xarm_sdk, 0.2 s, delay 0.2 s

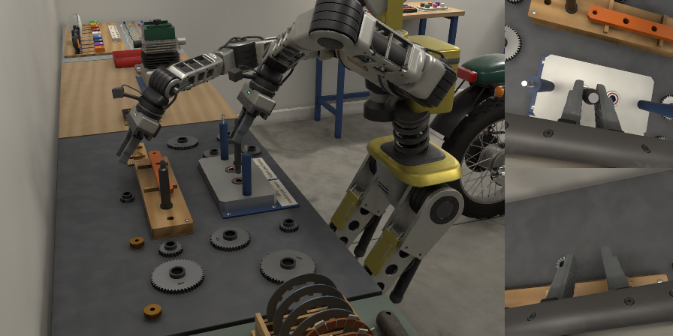R 695 -70 95, 57 6 -82, 10 -100 -1, 33. L 429 32 154, 50 1 -86, 3 -100 0, 16. Base. Camera 710 1248 648, -23 -88 -42, -97 26 -1
right.set_servo_cartesian([695.0, -69.9, 95.3, -179.6, -35.1, 5.5])
right.set_gripper_position(258)
left.set_servo_cartesian([428.6, 32.1, 154.4, -179.9, -30.2, 1.5])
left.set_gripper_position(126)
base.move(0.0, 0.0, 0.0)

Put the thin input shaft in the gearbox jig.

right.set_servo_cartesian([694.8, -69.8, 95.6, -179.6, -35.1, 5.5])
left.set_servo_cartesian([428.4, 32.1, 146.4, -180.0, -30.2, 1.5])
left.set_gripper_position(0)
